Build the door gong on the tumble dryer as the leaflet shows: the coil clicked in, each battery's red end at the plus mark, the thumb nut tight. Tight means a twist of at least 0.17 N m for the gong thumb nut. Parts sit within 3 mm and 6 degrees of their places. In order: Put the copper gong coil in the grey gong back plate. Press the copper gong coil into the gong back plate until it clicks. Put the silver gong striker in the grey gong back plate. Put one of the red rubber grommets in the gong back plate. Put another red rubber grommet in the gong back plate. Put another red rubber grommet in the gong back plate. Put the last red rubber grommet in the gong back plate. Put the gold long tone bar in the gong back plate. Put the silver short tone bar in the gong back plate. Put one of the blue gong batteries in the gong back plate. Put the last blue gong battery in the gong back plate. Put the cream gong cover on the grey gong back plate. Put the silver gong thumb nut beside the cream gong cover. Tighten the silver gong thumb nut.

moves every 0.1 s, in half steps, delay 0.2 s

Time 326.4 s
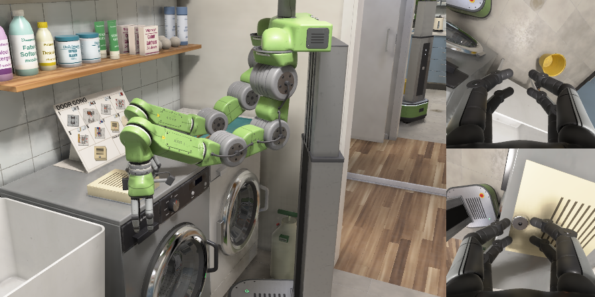C520 R429664634501600507401500511032t518476647i518524646m482524646r482476646e489623672 L445655533502600491514491401025t518520646i518480647m482480646r482520646e503617583

R490496499498410500500
R488498497498390500500
R488498495500384500500
R491498491500384500500
R495498487500384500500
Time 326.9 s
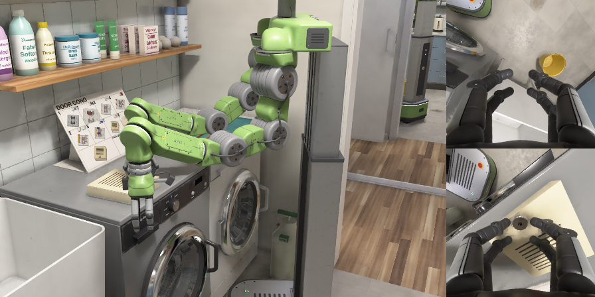C520 R426664633496600506420500440032t518476647i518524646m482524646r482476646e489622672 L445655533502600491514491401025t518520646i518480647m482480646r482520646e503617583

R497498488500382502500
R500498486498382502500
R503498486500382500500
R507498487500384500500
R511498487500384500500
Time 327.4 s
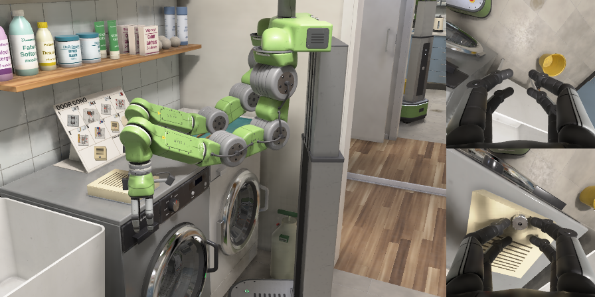C520 R424664629493600500505500400032t518476647i518524646m482524646r482476646e490621672 L445655533502600491514491401025t518520646i518480647m482480646r482520646e503617583

R513498489500384500500
R517498494500382500500
R519498496498382500500
R518498500498384500500
R518498504500384500500
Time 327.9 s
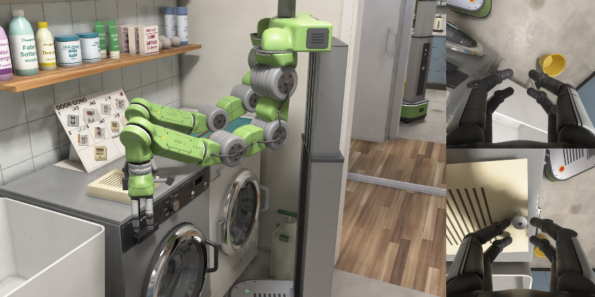C520 R427664625498600494595500468032t518476647i518524646m482524646r482476646e490619672 L445655533502600491514491401025t518520646i518480647m482480646r482520646e503617583

R517498506500382500500
R517500510500382500500
R515498514500384500500
R512498515500384500500
R510498517500382500500
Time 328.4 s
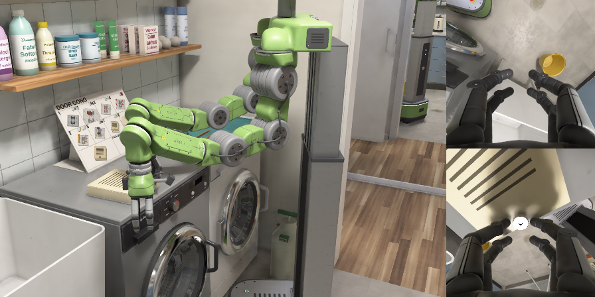C520 R431664626505600495572500569032t518476647i518524646m482524646r482476646e491616673 L445655533502600491514491401025t518520646i518480647m482480646r482520646e503617583

R506498519500382500500
R502498518500384500500
R498498518500384500500
R496498516500392500500
R497498512500416500500
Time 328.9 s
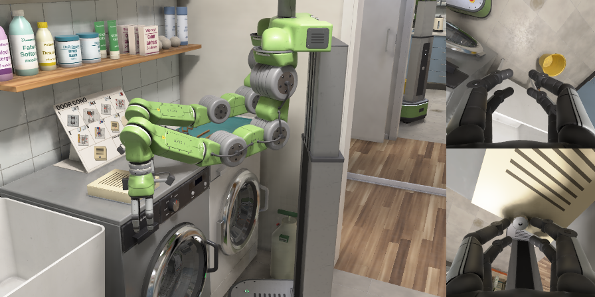C520 R432664631507600502473500596032t518476647i518524646m482524646r482476646e491610673 L445655533502600491514491401025t518520646i518480647m482480646r482520646e503617583

R499498508500446500500
R499498506500476500500
R502498504
hold
hold
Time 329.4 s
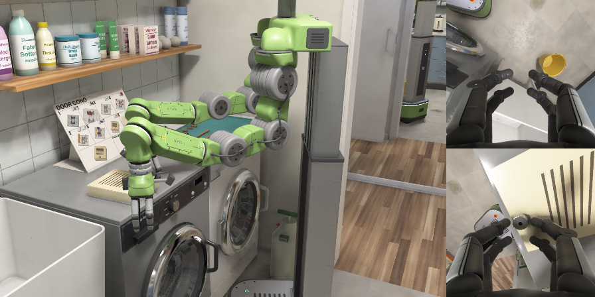C520 R431664633505600505427500568032t518476647i518524646m482524646r482476646e492607674 L445655533502600491514491401025t518520646i518480647m482480646r482520646e503617583

Rt501502500i500498500m500499500r500502500
Rt501505500i500495500m500496500r500505500
hold
Rt500505500i500495500m500496500r500505500
Rt500505500i500495500m500496500r500505500
Rt499500500i500495500m500496500
R502498502i500501500m500496500r500505500
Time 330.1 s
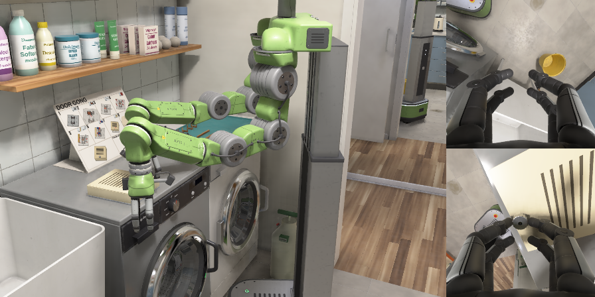C520 R431664633505600505427500568023t519481647i518519647m482520646r482482646e492607674 L445655533502600491514491401025t518520646i518480647m482480646r482520646e503617583

R502498502i500501499m500496500r500505500
Rm500496500r500505500
Rm500496500r500505500
Rm500496500r500505500
Rm500496500r500505500
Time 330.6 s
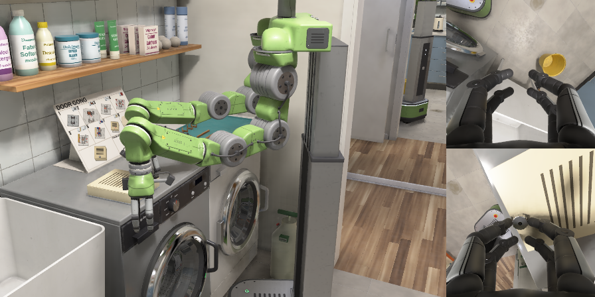C520 R431664633505600505427500568024t518480647i518520646m482515646r482488647e492607674 L445655533502600491514491401025t518520646i518480647m482480646r482520646e503617583

Ri500501500m500496500r500505500
Rm500496500r500504500
Rm500496500
Rm500495500
Rt501506498i500493498m500493497r500508496
Rt501520492i500474489m500475485r500527484
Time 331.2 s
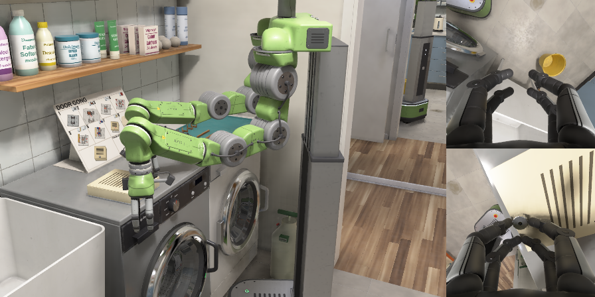C520 R431664633505600505427500568025t518480647i518521646m482508647r482494647e492607674 L445655533502600491514491401025t518520646i518480647m482480646r482520646e503617583

Rt500531484i500459476m500461470r500541468
Rt500534480i500455470m500457463r500544461
Rt500532481i500457472m500458466r500543464
Rt500526486i500465480m500465475r500537473
Rt500520491i500472487m500472483r500529481
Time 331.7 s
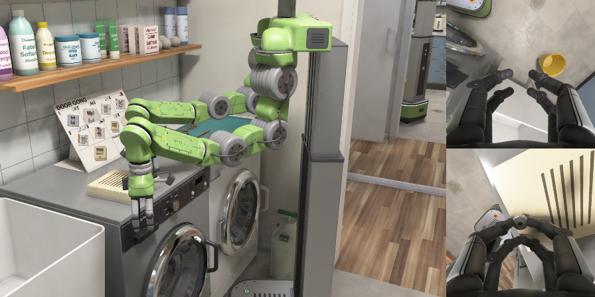C520 R431664633505600505427500568017t518484646i518517645m482506645r482497646e492607674 L445655533502600491514491401025t518520646i518480647m482480646r482520646e503617583

Rt500515494i500479491m500478488r500523487
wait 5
R504498500500518500500
R506498497500544500500
R509498493500572502500
R509498491500594502500t500518492i501476489m500475486r500526484
R507498489498604500500t500522490i501471486m500471482r500531480
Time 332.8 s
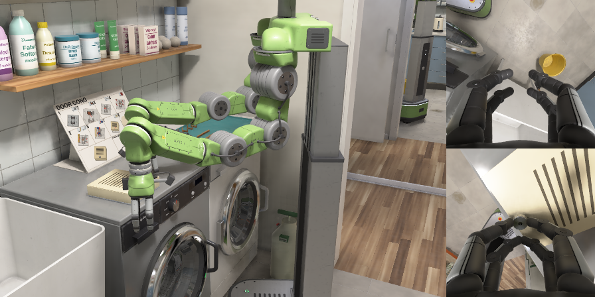C520 R432664632506600505438500579018t518483646i518517645m482506646r482496646e491607673 L445655533502600491514491401025t518520646i518480647m482480646r482520646e503617583

R503498486498608500500t500525487i501467482m500467477r500535475
R500498486500608500500t500528485i501463478m500463473r500538471
R497498488500608500500t500531482i501459474m500460468r500541466
R495498489500608500500t500533480i500455469m500457463r500544461
R493498491500608500500m500457464
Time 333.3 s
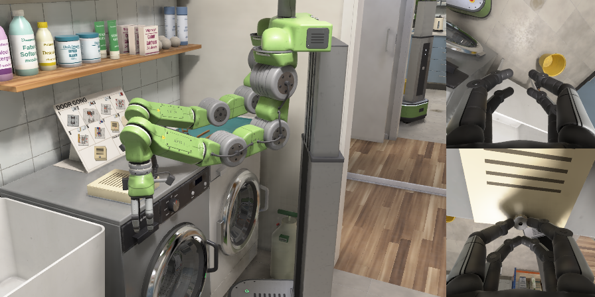C520 R432664628507600498536500593017t518484646i518517645m482506646r482497646e491613673 L445655533502600491514491401025t518520646i518480647m482480646r482520646e503617583

R491498493500608500500
R490498495500608502500
R488498499500608502500
R488498501500608500500
R488498503500608500500
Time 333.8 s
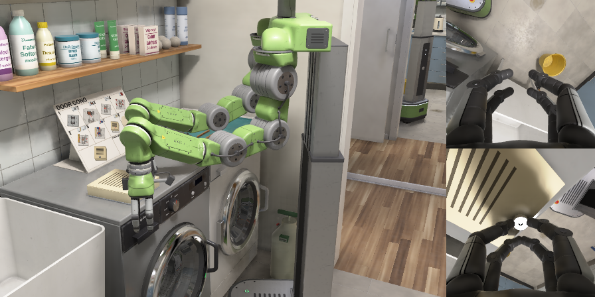C520 R429664625501600493598500520016t518484645i518517645m482506645r482497646e490618673 L445655533502600491514491401025t518520646i518480647m482480646r482520646e503617583

R489496507500608500500
R491496509500608500500
R491498511500608500500
R495498513500608500500
R496498516500606502500
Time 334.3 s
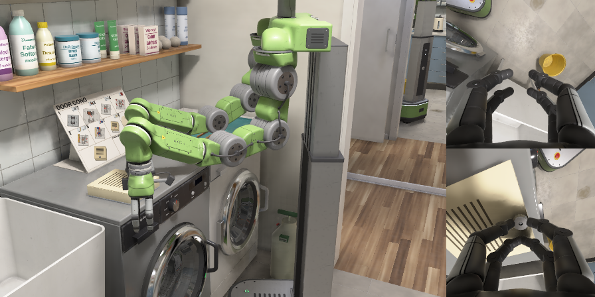C520 R425664626496600495577500436016t517484645i518517645m482506645r482497646e490620672 L445655533502600491514491401025t518520646i518480647m482480646r482520646e503617583

R499498514500588502500
R501496512500566500500t501531482i500457472m500459467r500542464
R501498510500550500500t501525487i500464479m500465475r500536473
R501500508500542500500t501521490i500469484m500469480r500532478
R503500508500550500500t501525488i500465480m500465476r500536474
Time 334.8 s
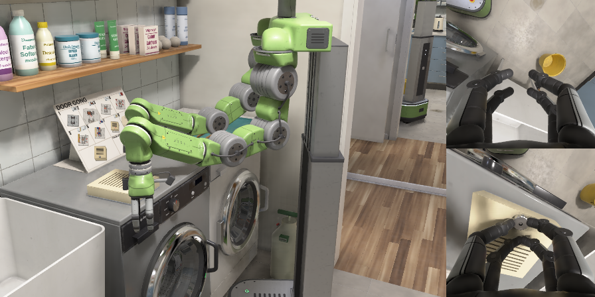C520 R424664630493600500498500400016t517485645i518517645m482506645r482497646e490622672 L445655533502600491514491401025t518520646i518480647m482480646r482520646e503617583

R505500511500562500500t501528485i500461476m500461471r500540469
R507500511500568500500t501531482i500457472m500458467r500543464
R507500511500568500500t501533480i500456469m500457464r500544461
R507500509500558500500
R507498509500544500500
